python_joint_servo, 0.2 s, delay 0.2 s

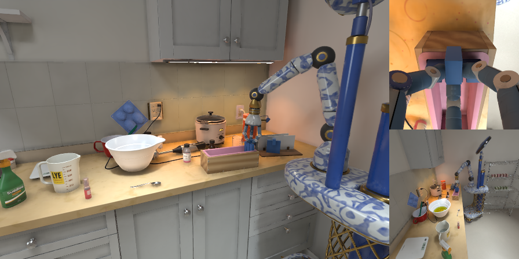R joints -19 9 15 119 0 49 -109, 369 217 137, 1 7 -100, -80 60 3, 13, tips 0 -16 146, 15 7 146, -9 4 145. Torso joints 581. Base. Camera -538 938 497, 89 -38 -25, -39 -92 -1
arm.servo_j([-0.335, 0.160, 0.268, 2.081, 0.006, 0.857, -1.899])
arm.gripper.move(0.013)
arm.move_thumb(0.000, -0.016, 0.146)
arm.move_index(0.015, 0.007, 0.146)
arm.move_middle(-0.009, 0.004, 0.145)
torso.move(0.581)
base.move(0.000, 0.000, 0.000)

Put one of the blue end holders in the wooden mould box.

arm.servo_j([-0.335, 0.192, 0.266, 2.114, -0.005, 0.790, -1.895])
arm.gripper.move(0.000)
arm.move_thumb(0.002, 0.000, 0.137)
arm.move_index(-0.003, -0.011, 0.132)
arm.move_middle(-0.005, 0.001, 0.142)
